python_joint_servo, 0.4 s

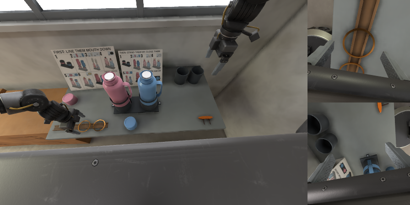R joints 131 36 -127 109 -69 27 -109, 500 -302 362, 0 0 -100, -100 7 0, 110. L joints 84 69 -122 115 -56 -17 -139, 349 455 51, 0 0 -100, 100 0 0, 102. Torso joints 735. Base. Camera 116 -4 693, 49 -3 -87, -6 -100 0
right.servo_j([2.294, 0.629, -2.224, 1.906, -1.212, 0.471, -1.895])
right.gripper.move(0.110)
left.servo_j([1.458, 1.211, -2.121, 2.011, -0.977, -0.300, -2.422])
left.gripper.move(0.102)
torso.move(0.735)
base.move(0.000, 0.000, 0.000)

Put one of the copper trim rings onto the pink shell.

right.servo_j([2.293, 0.628, -2.224, 1.904, -1.212, 0.472, -1.896])
left.servo_j([1.413, 1.190, -2.124, 1.978, -0.931, -0.313, -2.440])
